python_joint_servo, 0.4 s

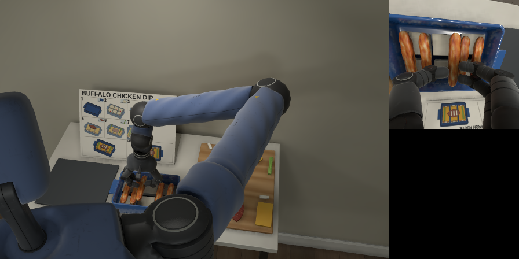R joints 81 46 -105 109 -66 -13 85, 678 -226 73, 4 9 -99, 41 91 10, 17, tips 0 -21 159, 15 18 160, -15 18 160. Torso joints 885. Camera -334 -163 1332, 69 -19 -70, -28 -96 -2
arm.servo_j([1.419, 0.811, -1.831, 1.910, -1.148, -0.218, 1.479])
arm.gripper.move(0.017)
arm.move_thumb(0.000, -0.021, 0.159)
arm.move_index(0.015, 0.018, 0.160)
arm.move_middle(-0.015, 0.018, 0.160)
torso.move(0.885)

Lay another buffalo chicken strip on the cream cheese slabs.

arm.servo_j([1.390, 0.799, -1.855, 1.880, -1.103, -0.241, 1.453])
arm.gripper.move(0.002)
arm.move_thumb(0.000, -0.016, 0.156)
arm.move_index(0.015, 0.014, 0.158)
arm.move_middle(-0.015, 0.014, 0.158)
torso.move(0.886)
